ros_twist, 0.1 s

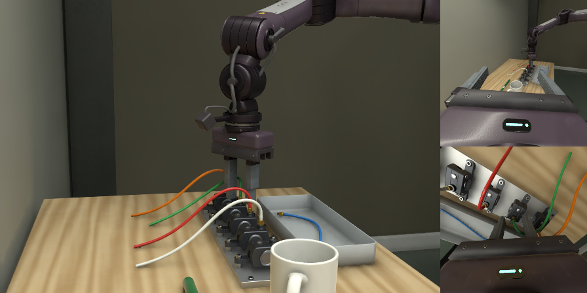R 543 -215 66, 0 0 -100, 49 -87 0, 36. L 501 338 318, 35 -93 -7, -93 -34 -16, 110. Base. Camera 844 664 333, -28 -94 -19, -96 28 1

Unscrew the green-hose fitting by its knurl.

right_twist: {linear: {x: 0.003, y: -0.002, z: 0.000}, angular: {x: -0.02, y: 0.00, z: -1.91}}
right_gripper: {position: 0.036}
left_twist: {linear: {x: 0.000, y: 0.000, z: 0.000}, angular: {x: 0.00, y: 0.00, z: 0.00}}
left_gripper: {position: 0.110}
cmd_vel: {linear: {x: 0.000, y: 0.000}, angular: {z: 0.00}}
